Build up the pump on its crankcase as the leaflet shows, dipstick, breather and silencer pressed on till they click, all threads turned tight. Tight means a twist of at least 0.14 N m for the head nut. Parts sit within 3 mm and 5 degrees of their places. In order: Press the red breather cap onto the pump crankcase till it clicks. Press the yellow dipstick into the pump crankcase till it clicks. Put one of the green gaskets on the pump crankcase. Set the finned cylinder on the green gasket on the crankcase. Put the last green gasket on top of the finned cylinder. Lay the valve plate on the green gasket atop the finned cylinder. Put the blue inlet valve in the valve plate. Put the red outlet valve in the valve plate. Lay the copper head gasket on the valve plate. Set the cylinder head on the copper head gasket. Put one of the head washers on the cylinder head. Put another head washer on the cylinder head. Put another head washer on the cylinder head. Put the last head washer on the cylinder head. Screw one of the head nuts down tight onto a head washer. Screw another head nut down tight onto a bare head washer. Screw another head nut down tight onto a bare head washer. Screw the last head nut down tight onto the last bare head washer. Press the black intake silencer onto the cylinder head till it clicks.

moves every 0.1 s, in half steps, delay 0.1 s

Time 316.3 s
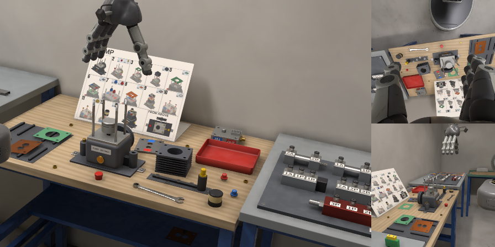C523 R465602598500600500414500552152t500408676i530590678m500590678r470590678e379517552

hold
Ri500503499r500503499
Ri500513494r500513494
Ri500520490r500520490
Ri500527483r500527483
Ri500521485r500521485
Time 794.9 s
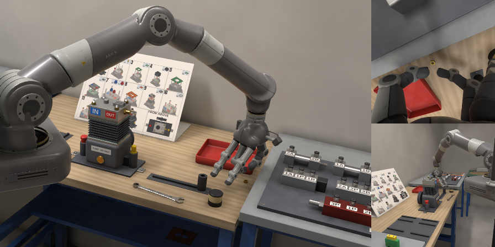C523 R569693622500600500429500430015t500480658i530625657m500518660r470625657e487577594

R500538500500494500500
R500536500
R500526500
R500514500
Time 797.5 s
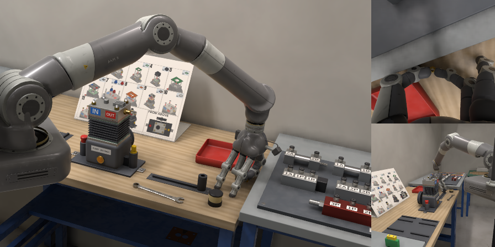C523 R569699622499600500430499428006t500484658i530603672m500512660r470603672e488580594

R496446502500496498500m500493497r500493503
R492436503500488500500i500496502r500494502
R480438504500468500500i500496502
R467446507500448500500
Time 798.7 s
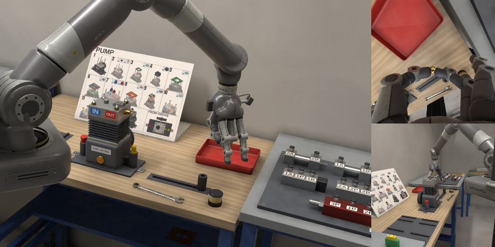C523 R542671628501600500559500419005t500484658i530595676m500512660r470594676e472548582

R441470514498412502500
R441470515500410502500
R441470514500412502500
R441470514498412502500
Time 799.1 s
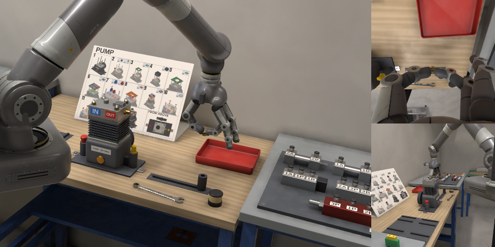C523 R529664631501600501597499475005t500484658i530595676m500512660r470594676e466541576

R441470514498412500500
R441470514500412500500
R441468514500410502500
R441468514498410502500
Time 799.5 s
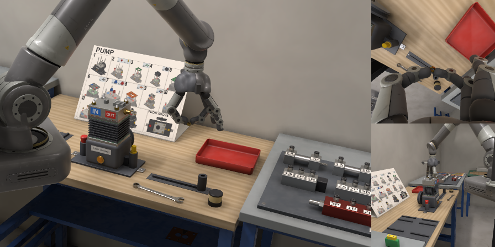C523 R516657634501600501591499542005t500484658i530595676m500512660r470594676e461535571

R441470515498412502500
R441470515500412502500e484482475
R443470513500412500500e484484475
R443470513500412500500
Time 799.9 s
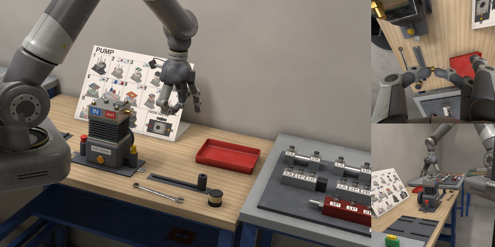C523 R503651637501600501544499590005t500484658i530595676m500512660r470594676e456530566

R441470514498412500500
R441470514498410500500
R441470514498412502500
R441470515500412502500
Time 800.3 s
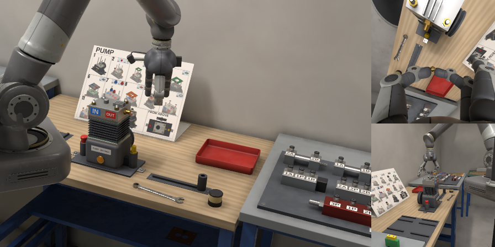C523 R490644640500600500477500597005t500484658i530595676m500512660r470594676e451527562

R441470515500412502500
R441472514498412500500
R443478513498412500500
R441484515500410500500
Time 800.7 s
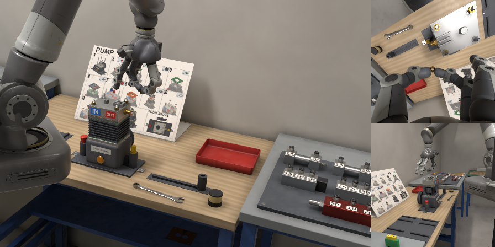C523 R477638643500600500421500561005t500484658i530595676m500512660r470594676e446525560

R441492514500410502500
R441496514500412502500
R443500515500412500500
R441502514500410500500e510504501
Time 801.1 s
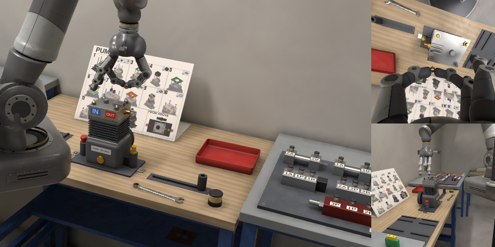C523 R464637646500600500400500497005t500484658i530595676m500512660r470594676e444524559

R441502514498412500500
R447504513500418500500
R453514512500432502500
R465520507500448502500
